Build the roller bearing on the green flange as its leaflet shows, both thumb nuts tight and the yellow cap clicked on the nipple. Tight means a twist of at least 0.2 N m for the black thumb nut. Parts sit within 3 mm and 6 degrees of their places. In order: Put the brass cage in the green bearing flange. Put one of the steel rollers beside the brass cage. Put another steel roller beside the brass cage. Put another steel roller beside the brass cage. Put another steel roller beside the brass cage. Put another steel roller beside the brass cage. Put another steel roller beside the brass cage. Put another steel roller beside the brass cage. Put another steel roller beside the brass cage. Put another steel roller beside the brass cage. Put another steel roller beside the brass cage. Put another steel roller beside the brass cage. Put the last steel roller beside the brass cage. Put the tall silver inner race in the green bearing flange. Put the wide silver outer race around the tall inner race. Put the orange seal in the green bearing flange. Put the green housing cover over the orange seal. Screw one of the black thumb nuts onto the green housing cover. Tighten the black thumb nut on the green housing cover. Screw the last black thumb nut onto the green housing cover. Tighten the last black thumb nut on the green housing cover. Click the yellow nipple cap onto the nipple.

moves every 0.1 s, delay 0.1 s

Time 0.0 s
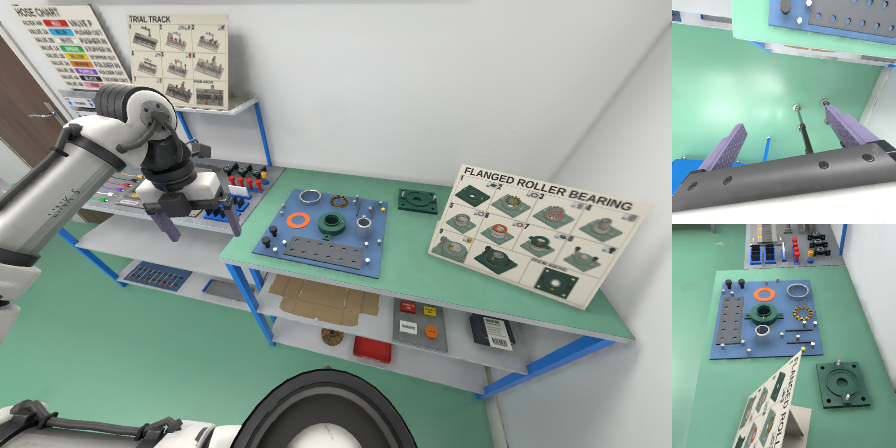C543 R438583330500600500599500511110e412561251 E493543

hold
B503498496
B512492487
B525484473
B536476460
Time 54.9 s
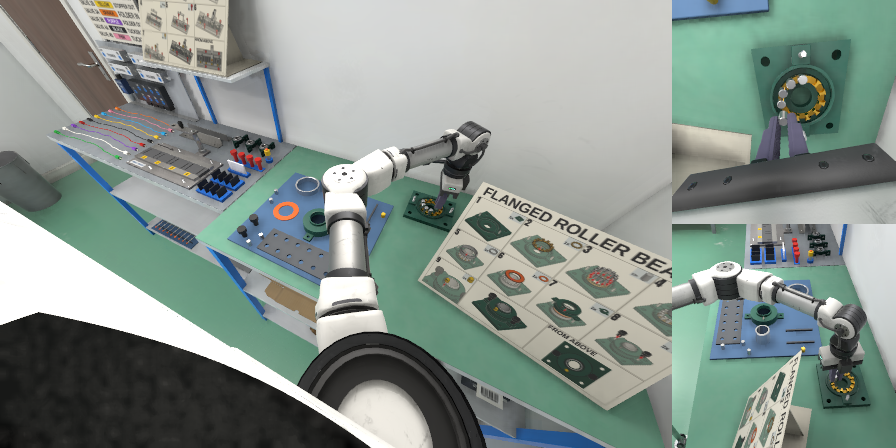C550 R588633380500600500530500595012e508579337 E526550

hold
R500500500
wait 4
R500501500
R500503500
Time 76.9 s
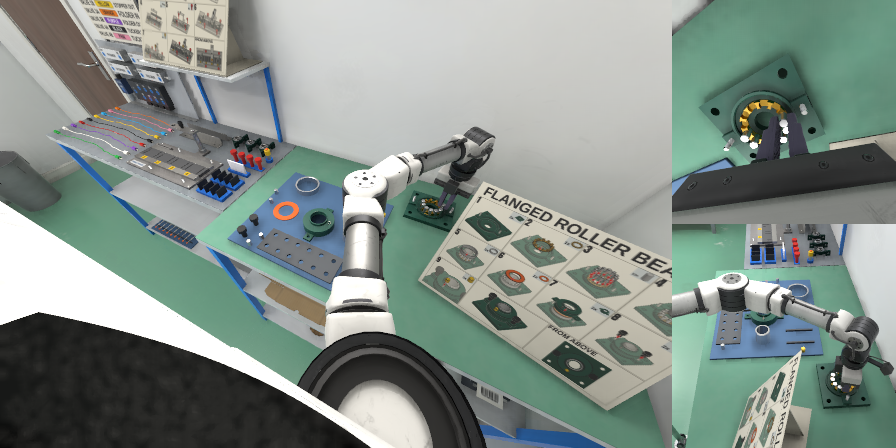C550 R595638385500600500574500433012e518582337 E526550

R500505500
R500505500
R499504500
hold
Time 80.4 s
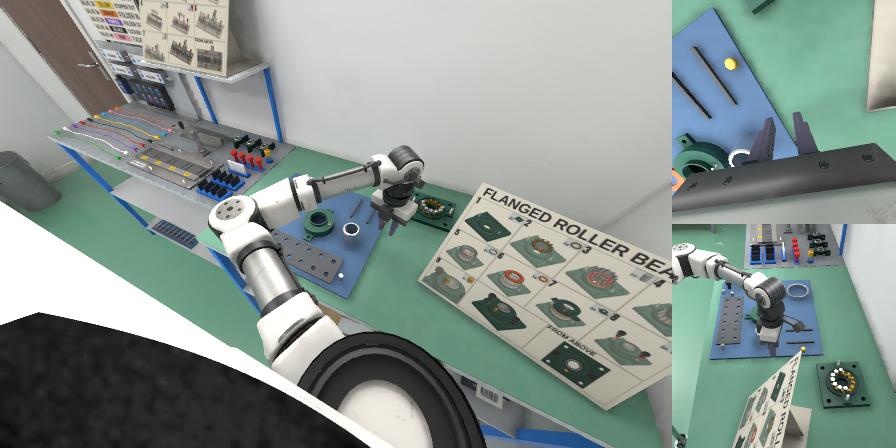C550 R537633350500600501574501433026e451584315 E526550

R459502461e460504459
R460501461e463505456
R460502461e466504453
R461503463e467503449
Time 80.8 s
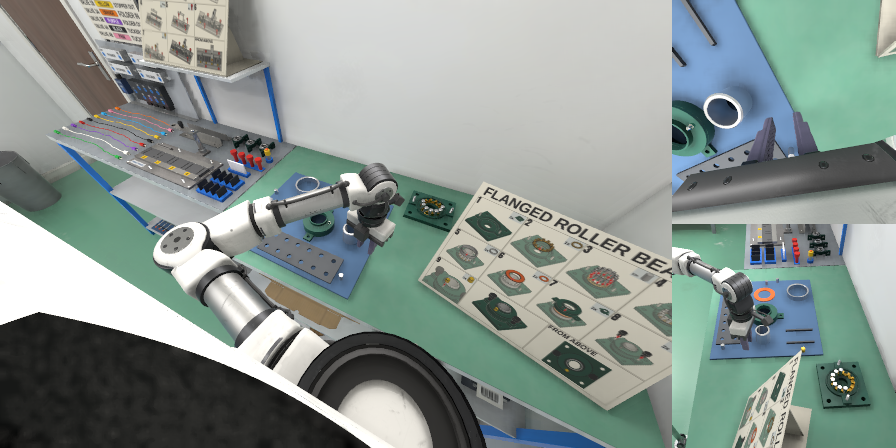C550 R520633335500600501574501433026e435586297 E526550

R465504467
R475506476
R486506486
R494504495
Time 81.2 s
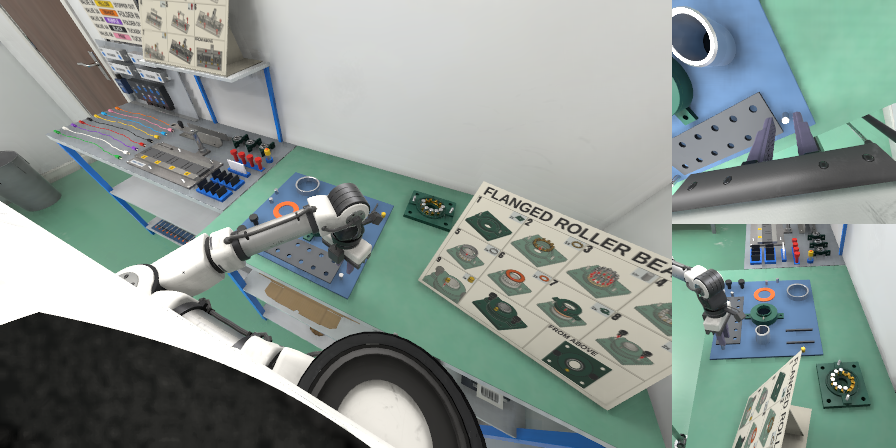C550 R507634323500600500574500433026e427587281 E526550

R498501499
hold
hold
hold
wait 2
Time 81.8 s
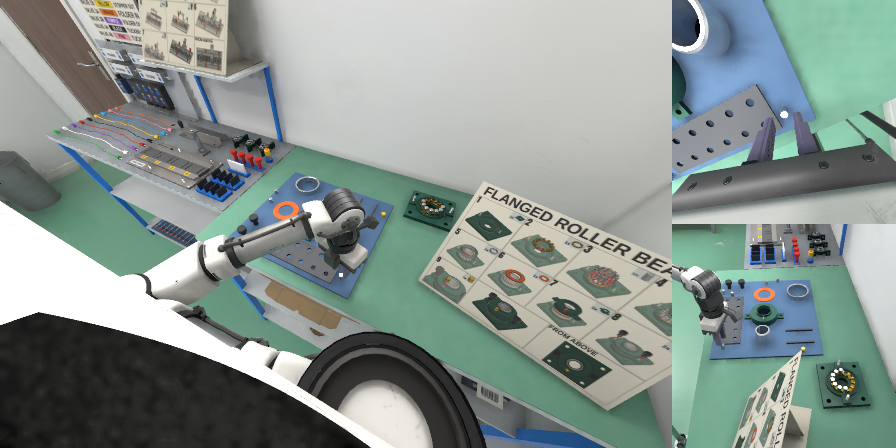C550 R506635322500600500574500433026e427587280 E526550

R500507500
R500514499
R500518499
R500516500
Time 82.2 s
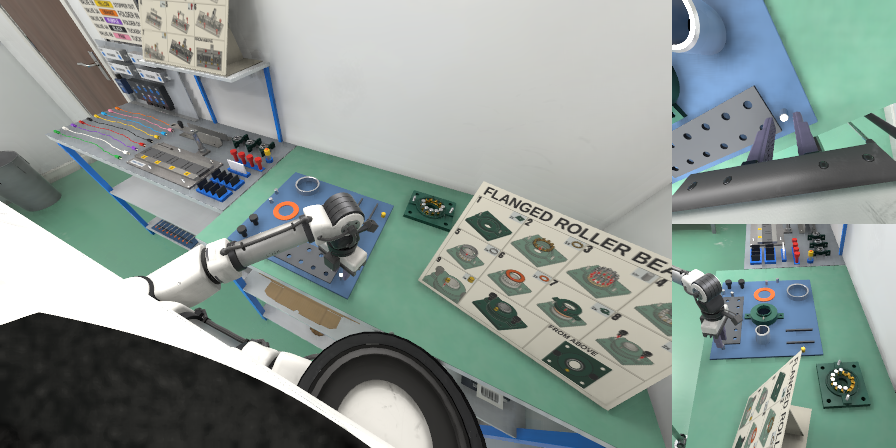C550 R506640322500600500574500433026e427590280 E526550

R500510500
hold
hold
hold
R500500500500500500482
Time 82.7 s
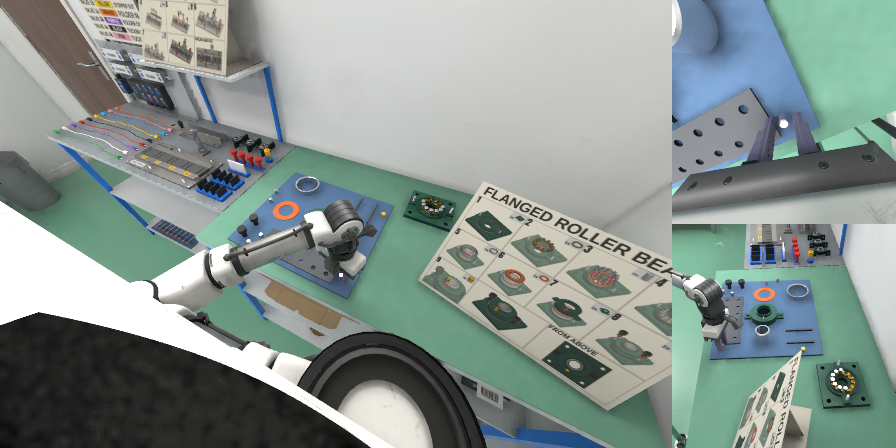C550 R506642322500600500574500433026e427591279 E526550

hold
hold
hold
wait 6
R500492500
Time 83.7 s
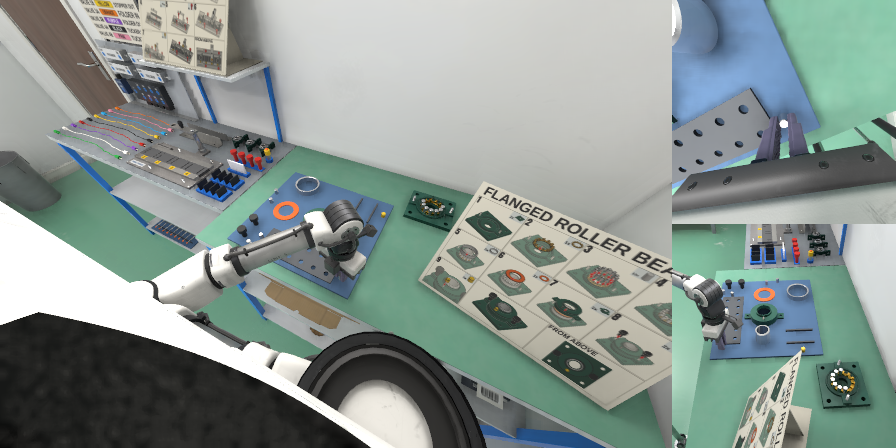C550 R506642322500600500574500433012e427591279 E526550

R501484501
R508478507500498500500
R518479514500497500500
R531485523500495500500e520489544
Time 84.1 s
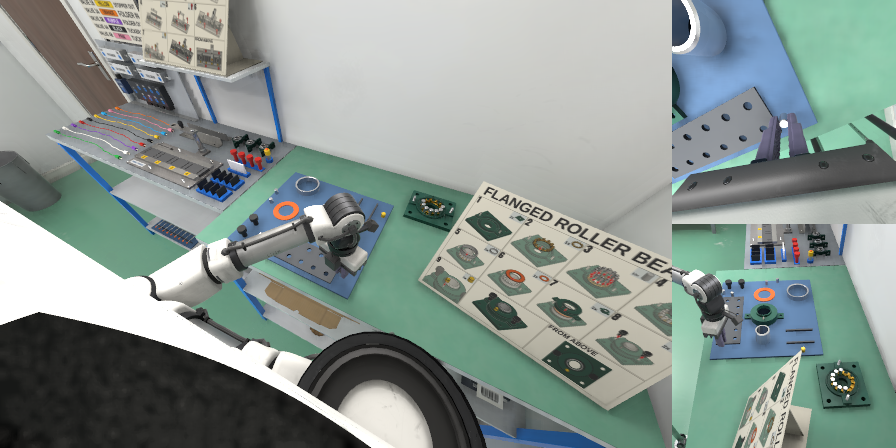C550 R510634325500600500576500435012e429588285 E526550

R540493530500493500500e530491553
R545497533500492500500e534495553
R546498534500492499500e538496549
R546498534501493499500e539495544
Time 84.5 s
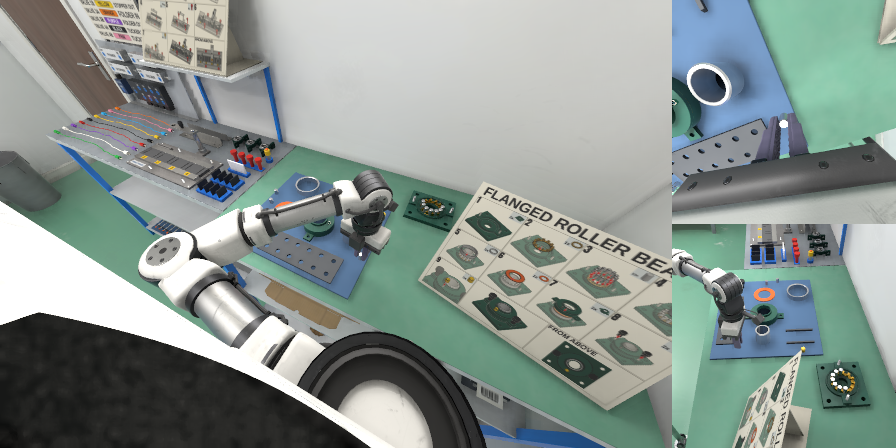C550 R525633336499600500581500442012e443585307 E526550

R546498535501493499500
R545498535501492500500
R545499535500492500500
R545498535500492500500e546494530
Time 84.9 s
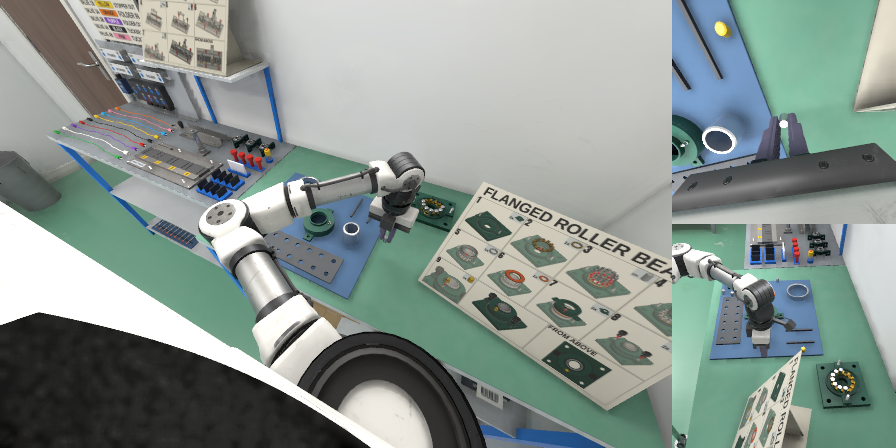C550 R546631352499600500588500452012e461583323 E526550

R545498535501492500500e546494526
R545498535501492500500e548494523
R545499534501493499500e550497520
R545499535501493499500e551497517
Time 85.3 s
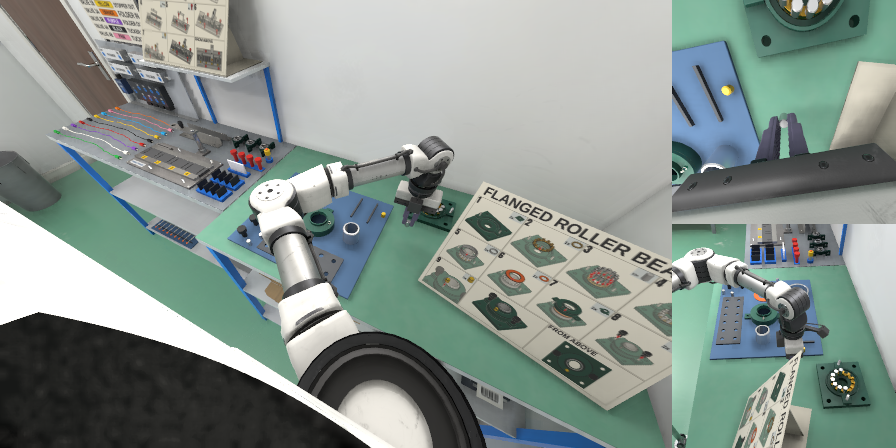C550 R565631365499600499592500462012e481581332 E526550

R545499535501492500500e553496514
R545499535501492500500e555493511
R544498535501492500500
R542500534501493500500
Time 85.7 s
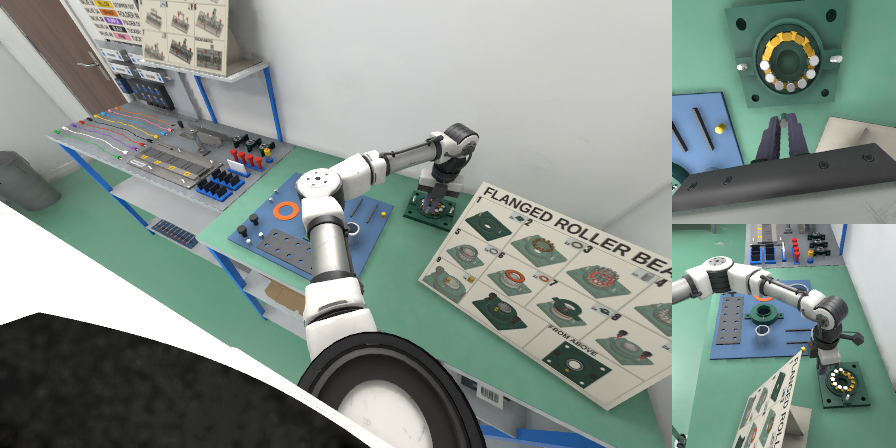C550 R582630378500600499596500471012e504578337 E526550

R538503531501494500500
R526508522501496499500
R513511512501497499500
R503508505
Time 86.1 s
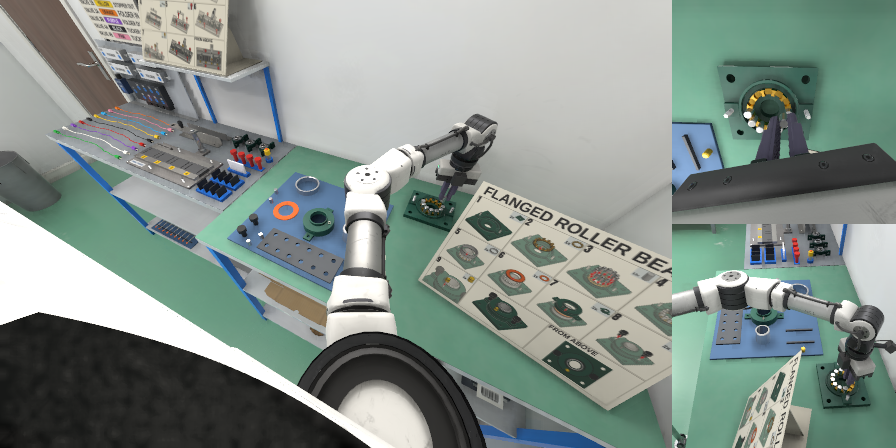C550 R596632388500600499598500479012e521579337 E526550

hold
R500501501
hold
hold
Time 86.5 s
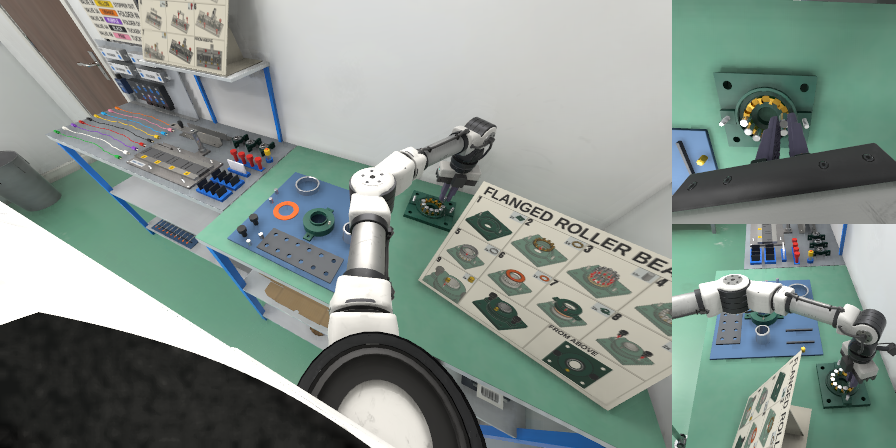C550 R596633389500600500598500479012e522580337 E526550

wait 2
R500501500
R500503500
R500504500
R500505500
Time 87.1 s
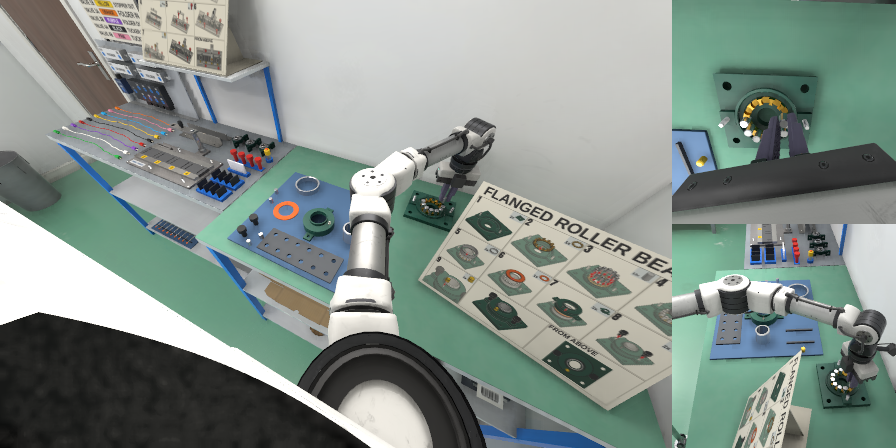C550 R596634389500600500598500479012e522580336 E526550

R500506500
R500506500
R500506500
R500506500
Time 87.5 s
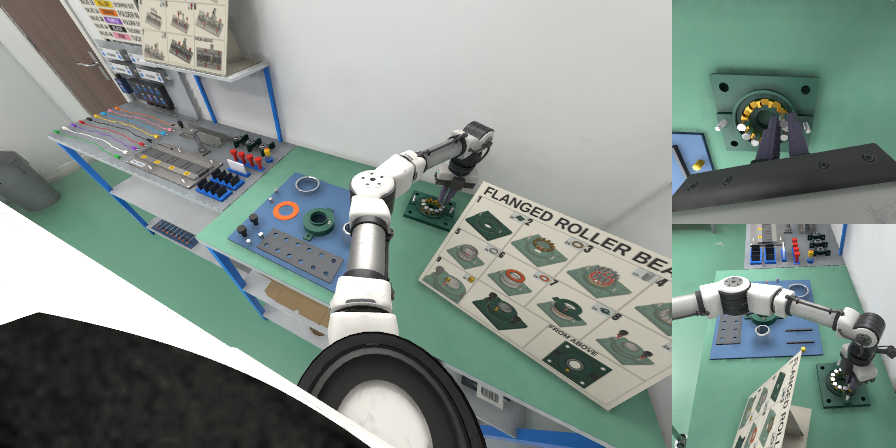C550 R596636389500600500598500479012e522582336 E526550

R500506500e500500500
R500506500e500500500
R500506500
R500506500
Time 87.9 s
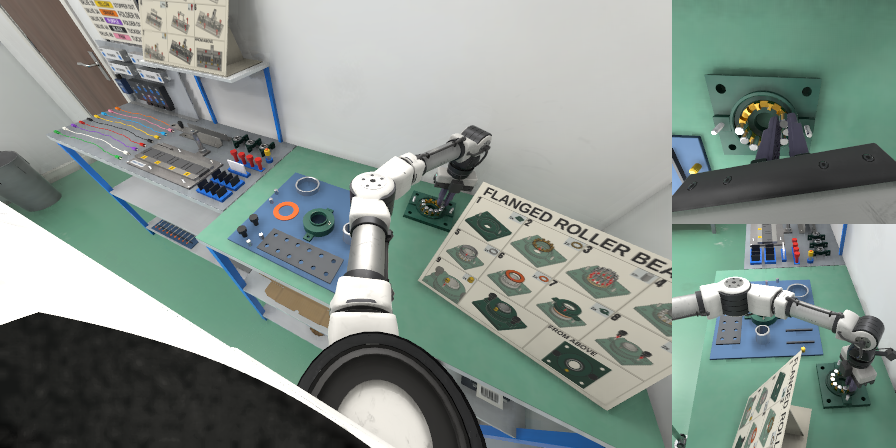C550 R596639389500600500598500479012e522583336 E526550

R500504500
R500503500
hold
hold
R500501500
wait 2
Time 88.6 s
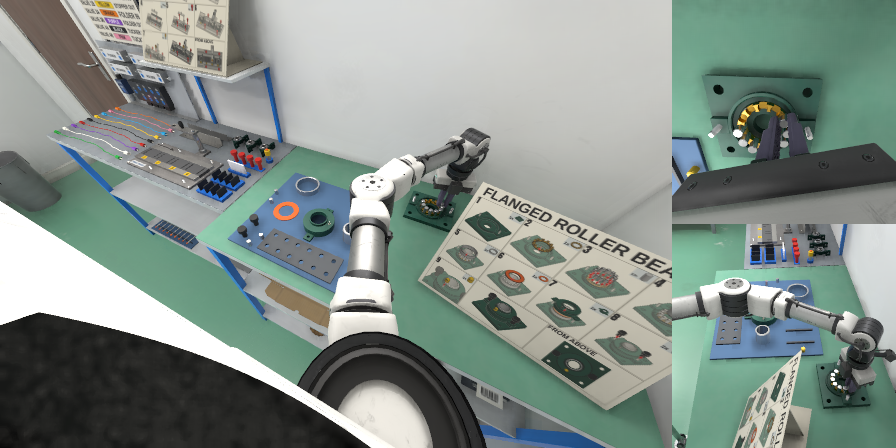C550 R596640389500600500598500479012e522583336 E526550

hold
R500500500
hold
hold
hold
R500500500500500500514
R500500500500500500505
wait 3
R500496500
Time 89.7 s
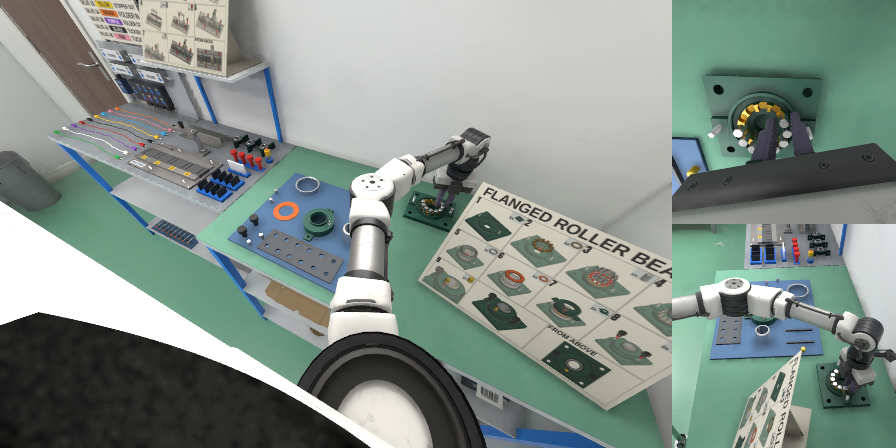C550 R596640389500600500598500479017e522583336 E526550

R500489500
R495481499
R489475498
R474478495
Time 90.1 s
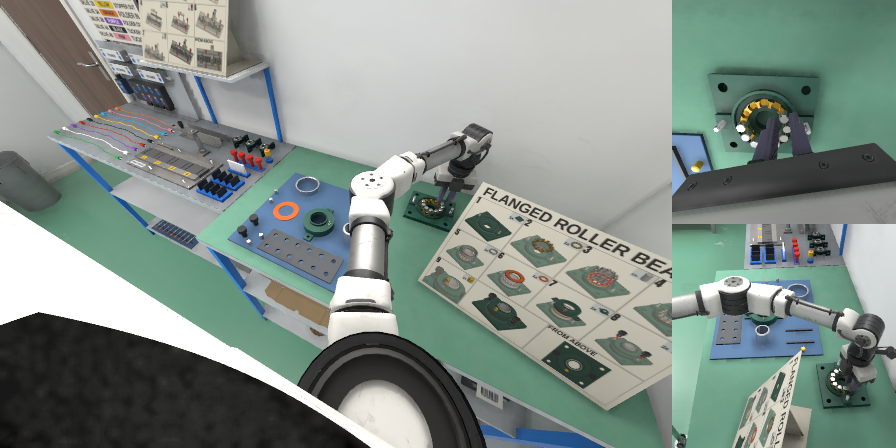C550 R594633388500600500598500479017e519580337 E526550

R459486491500500500509
R447495489e442498499
R445499489
R445501488
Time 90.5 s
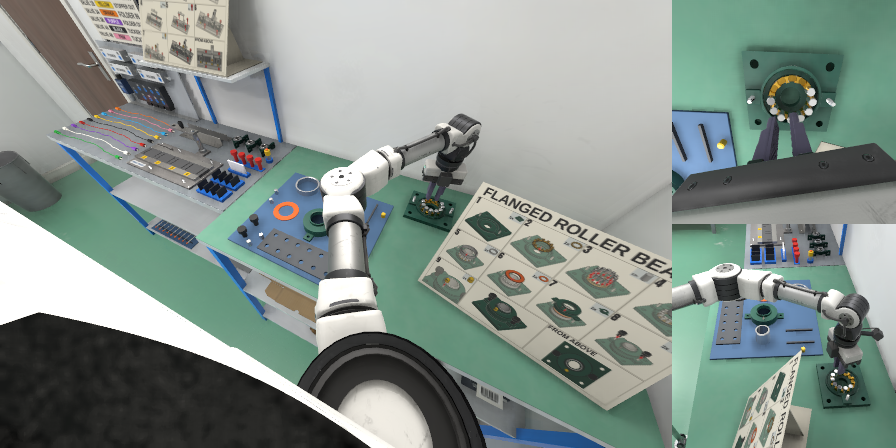C550 R578629385500600501598500479017e498579336 E526550

R446501488
R445502488e450503486
R444502488e450503482
R444501488e451502479
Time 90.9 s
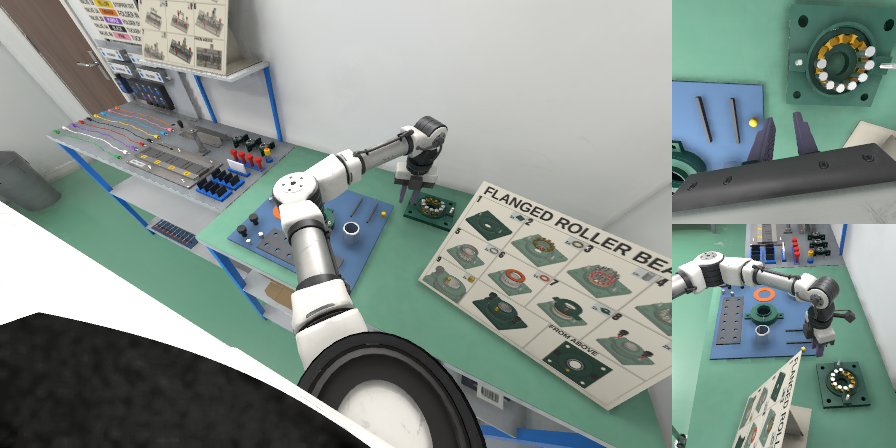C550 R552630380500600501598500479026e476581331 E526550

R445501489e454503477
R445502489e458503476
R446501488e459504473
R446501488e461504471
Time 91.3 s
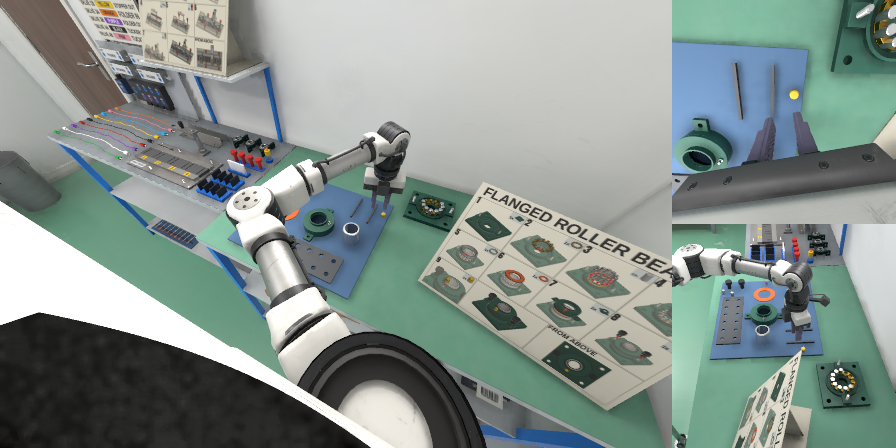C550 R532630376500600500598500479026e458583320 E526550

R445501488e464502470
R445501489e465500468
R445501489e467501466
R445501489e470503465
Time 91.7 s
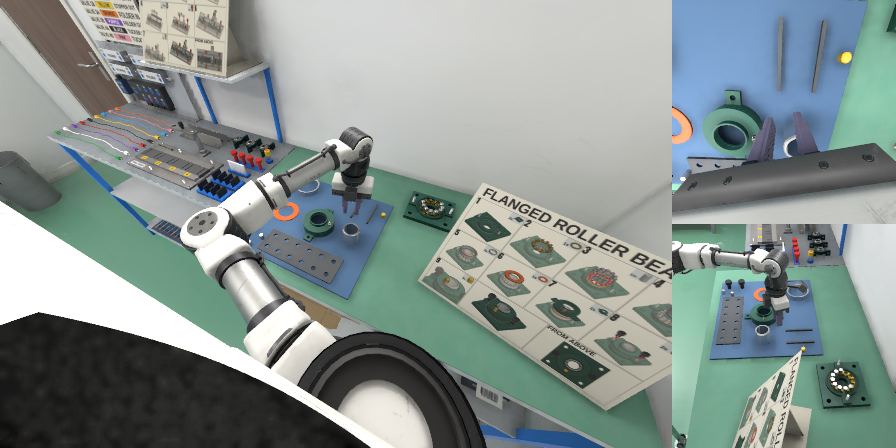C550 R510630371500600500598500479026e443583307 E526550

R446500489e473502465
R446502488e476501466
R446502488e478502465
R445501489e480500465
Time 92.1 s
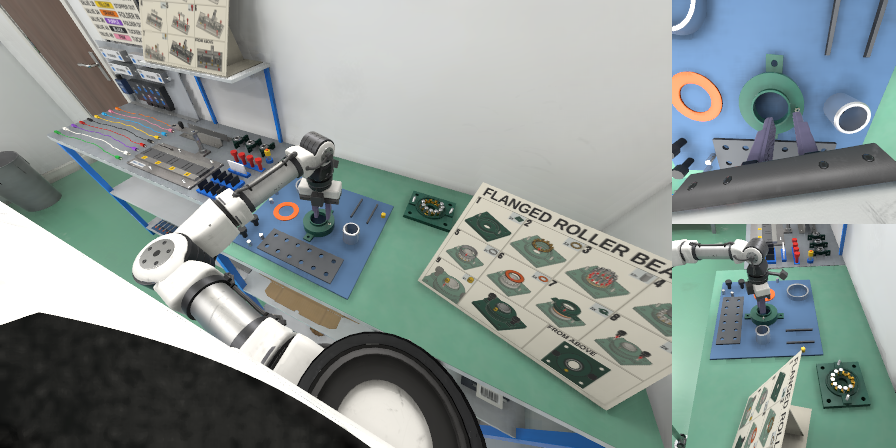C550 R484631366500600500598500479026e432584292 E526550

R445501489e483499467
R445501488e485501467
R446501489e487500468
R447503489e489500470
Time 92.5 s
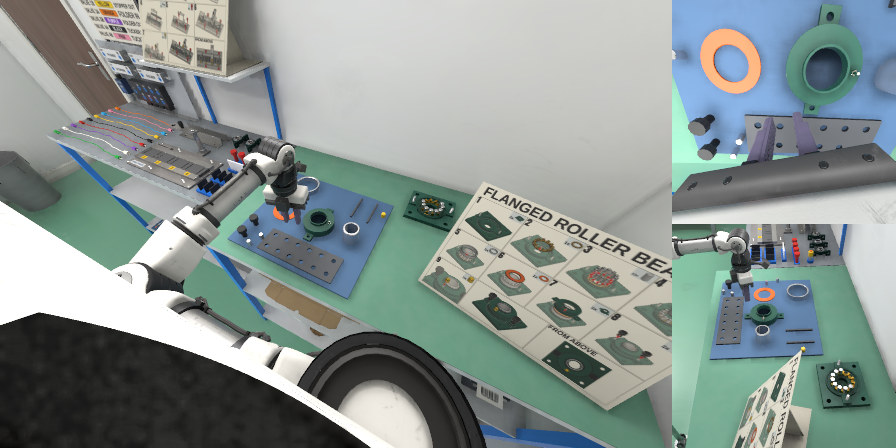C550 R462632361501600500598499479026e426585279 E526550

R448505489e491500473
R459507491500500501500
R475509495
R489508498
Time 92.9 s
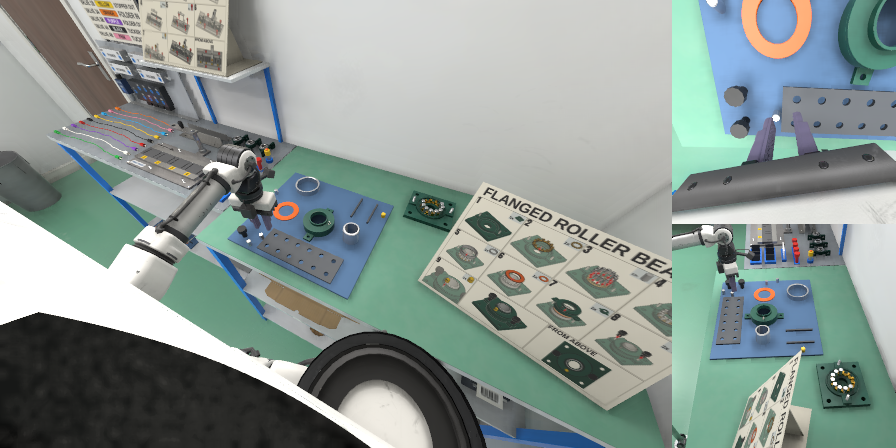C550 R446634358500600500598500479026e423585270 E526550

hold
hold
hold
hold
hold
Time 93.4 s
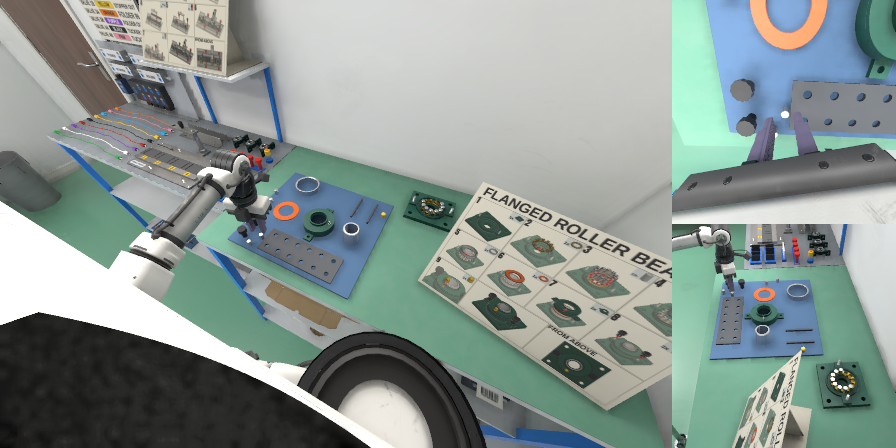C550 R444635358500600500598500479026e423586270 E526550

hold
R501507500
R501514500
R501518499
R501516499
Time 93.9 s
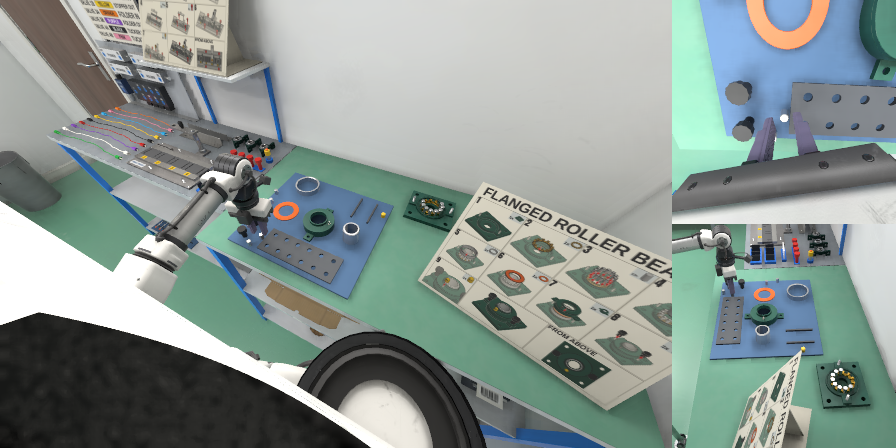C550 R444641358500600500598500479026e423588270 E526550

R501510500
hold
hold
hold
R500500500500500500482
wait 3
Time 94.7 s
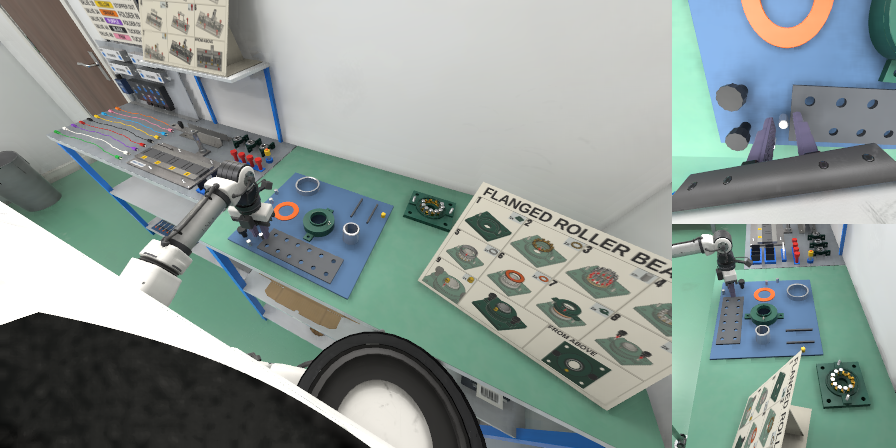C550 R445642358500600500598500479026e424590270 E526550

hold
hold
hold
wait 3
R500491500
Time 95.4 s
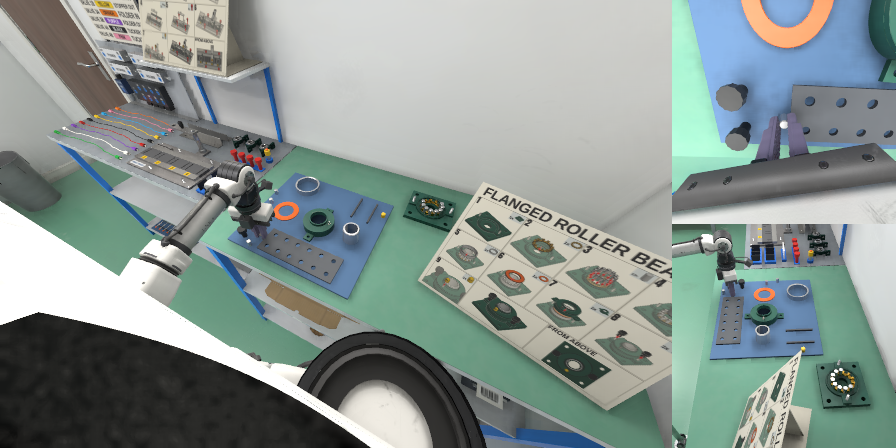C550 R445642358500600500598500479012e424590270 E526550

R502482500
R512475503500499500500e500486506
R525475506500498500500e502485513
R541481510500496500500e505490520
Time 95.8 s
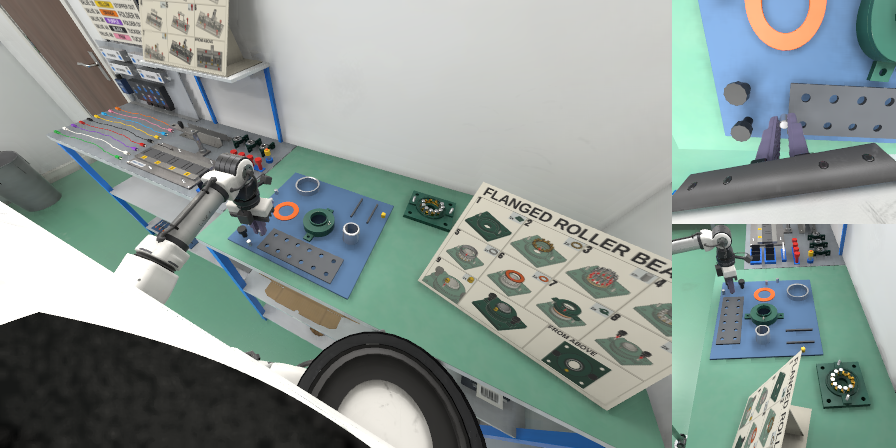C550 R450634359500600500598500481012e424585272 E526550

R552490512500495500500e509496528
R557497514500494500500e512501532
R558499514500494499500e515501535
R558499514500494499500e518500537
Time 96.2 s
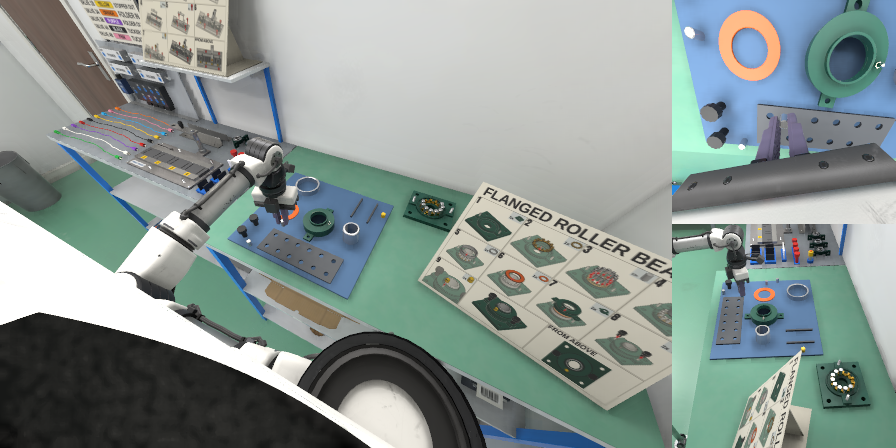C550 R469631363499600500599501488012e429584285 E526550

R558499514500494500500e519499536
R557499514500494500500e522499537
R557499514500495499500e524499536
R557499514500495499500e528499537
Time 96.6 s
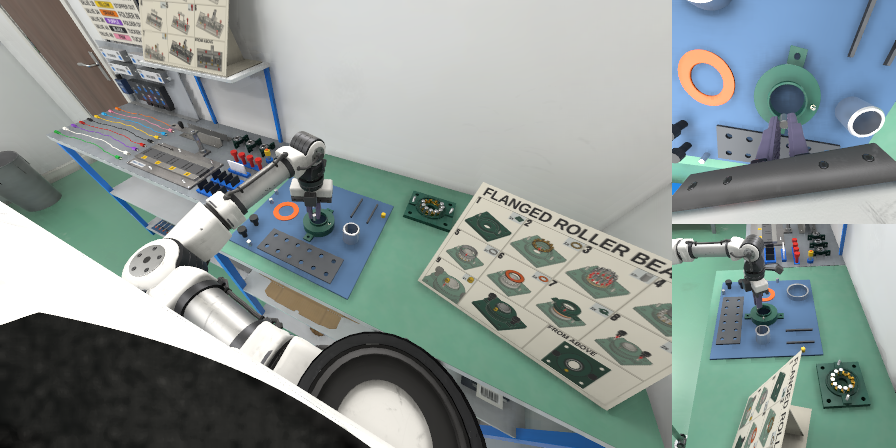C550 R493630369499600500600501496012e438584301 E526550

R558499514500494500500e531497537
R558499514500494500500
R558499514501494500500
R558499514501494499500
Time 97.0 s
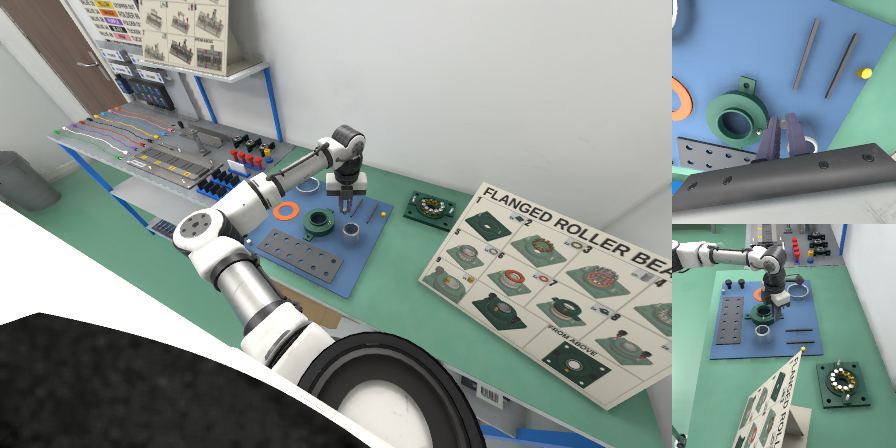C550 R516630375499600499600501504012e452583316 E526550

R558499513500495499500e542496531
R557498514500495500500
R557498514501494500500
R557499514501494500500
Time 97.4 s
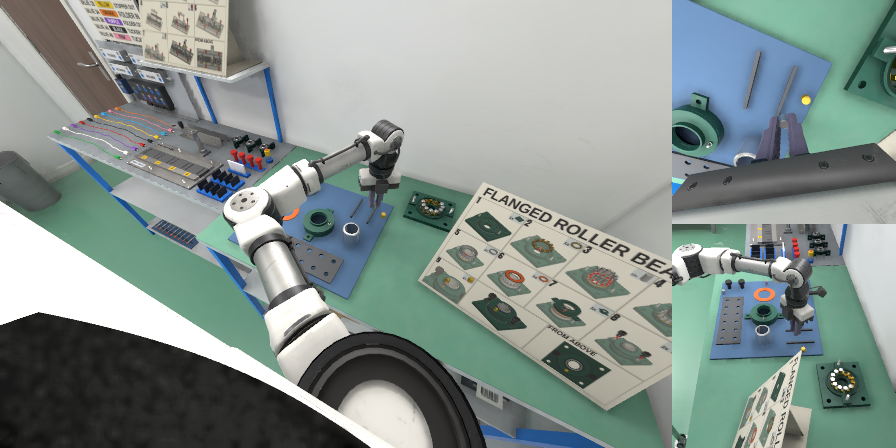C550 R540630380499600500599501512012e471582328 E526550

R558499514500494500500e552495521
R558499514500495500500e554493518
R557499514501495499500e553495514
R557499514501494499500e555496510
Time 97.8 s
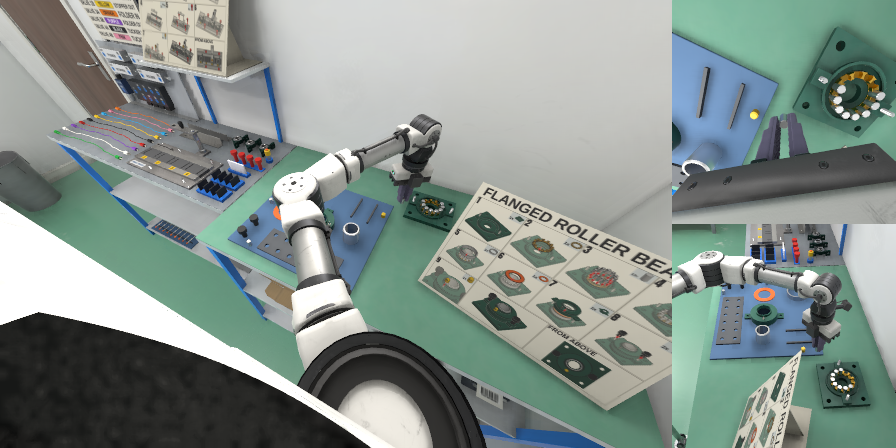C550 R564629386499600499598501520012e493579336 E526550

R557499514501494500500
R555502513501495500500
R551506512501495500500
R535511509
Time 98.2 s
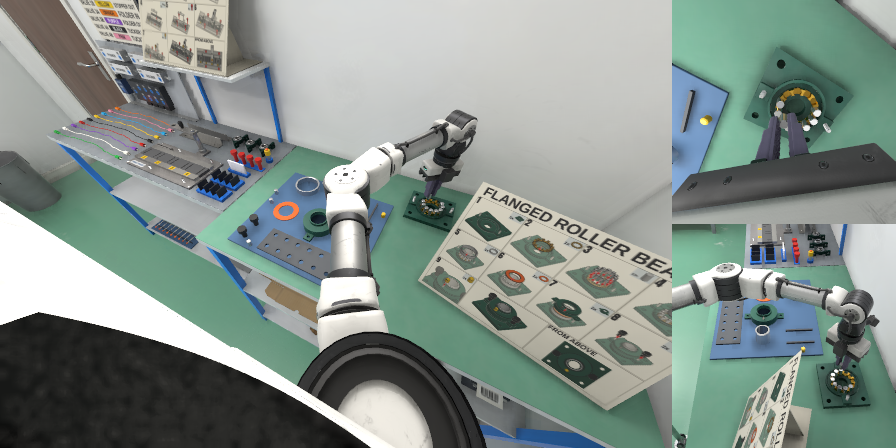C550 R587629391500600500596500528012e518579337 E526550

R518514505500498500500
R504510503
hold
R500500501
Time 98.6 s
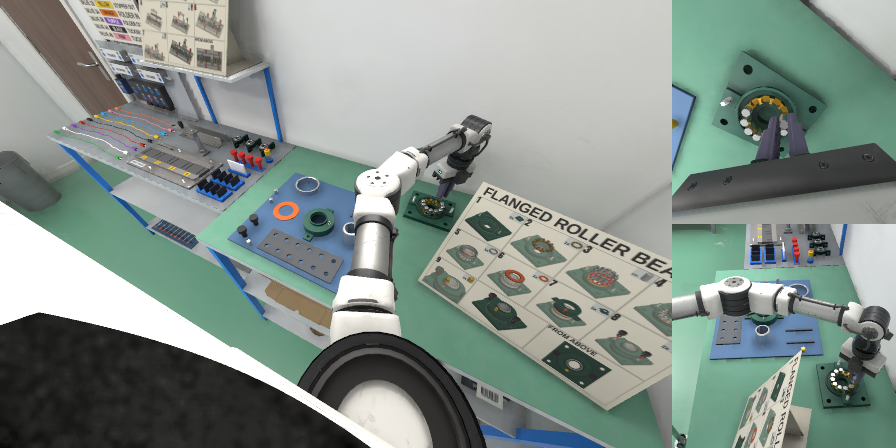C550 R595633393500600500595500531012e524580336 E526550

hold
R500500500
hold
hold
R500501500
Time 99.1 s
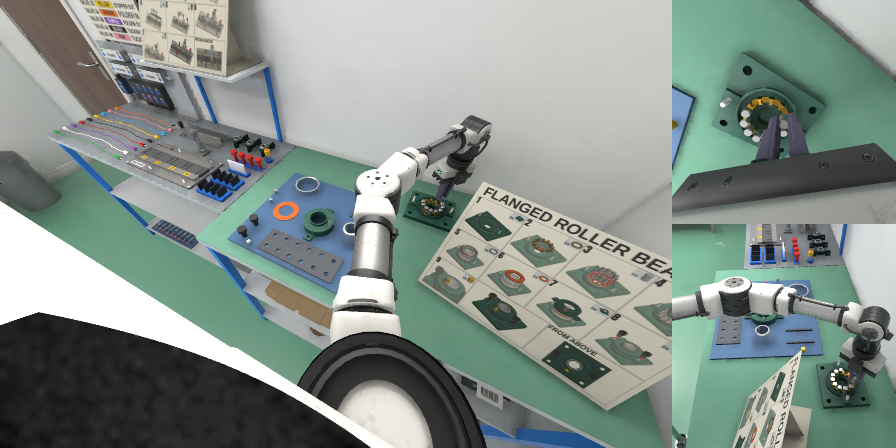C550 R595633393500600500595500531012e524580336 E526550

R500503500
R500504500
R500505500
R500506500
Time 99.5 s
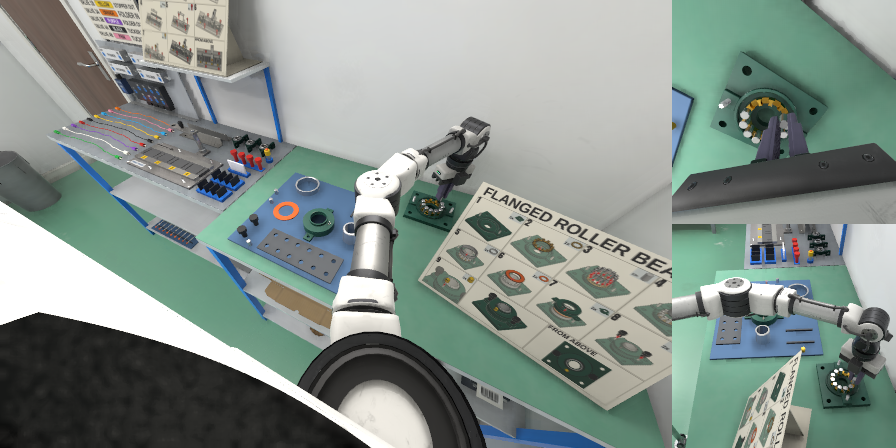C550 R595635393500600500595500531012e524581336 E526550

R500506500
R500506500
R500506500
R500507500
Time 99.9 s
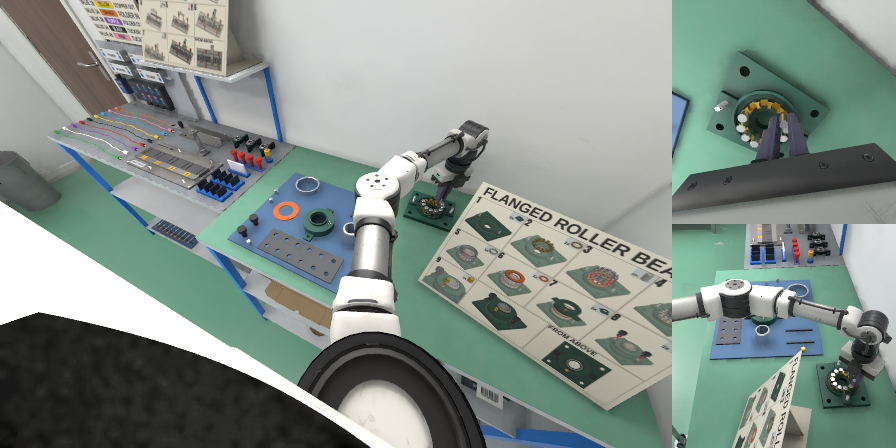C550 R595637393500600500595500531012e524583336 E526550

R500507500
R501506499e498500499
R501505499
hold
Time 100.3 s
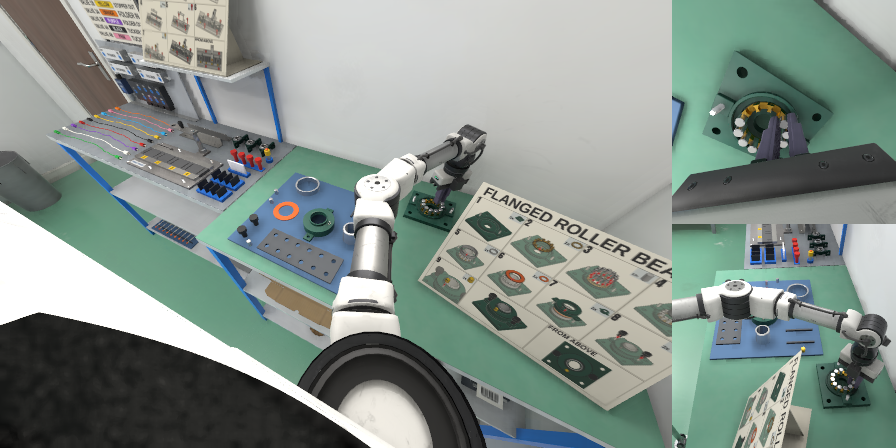C550 R595640393500600500595500531012e524583336 E526550

R500502500
R500502500500500500500
hold
hold
R500500500
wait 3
R500500500500500500514
R500500500500500500505
hold
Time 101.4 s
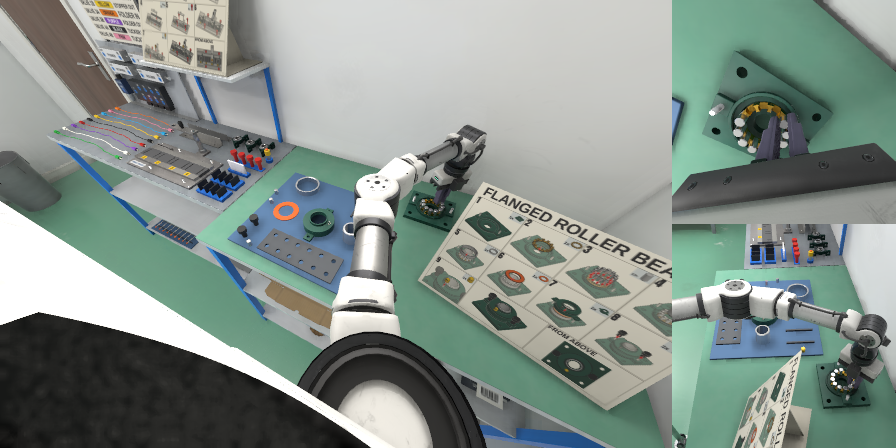C550 R595640393500600500595500531012e524583336 E526550

hold
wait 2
R500498500
R500491500
R496483498
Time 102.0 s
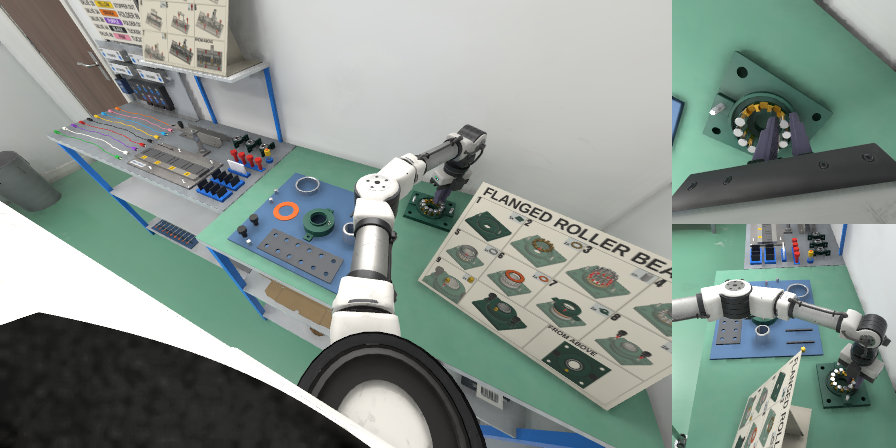C550 R595638393500600500595500531017e524582336 E526550

R485478496
R471480493
R457487489e448497502
R448494486500500500509e440501499
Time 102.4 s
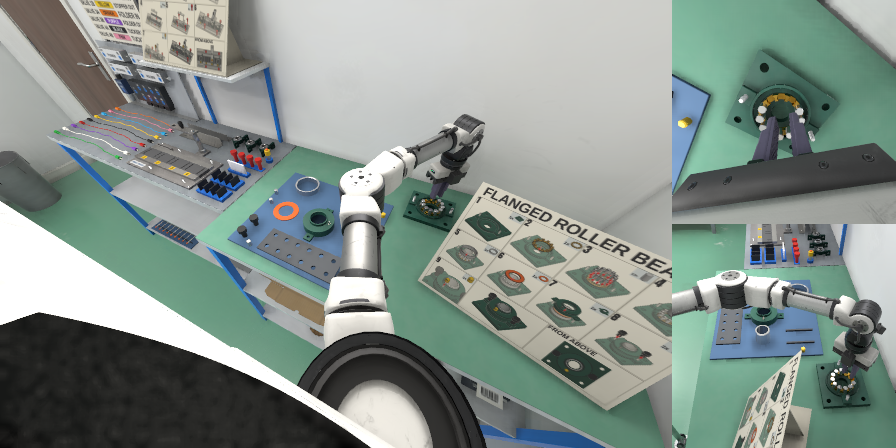C550 R581631389500600501595500531017e511581337 E526550

R444498485e439504495
R444500485e440504490
R444501485499500500500e445503488
R444500485e445503483
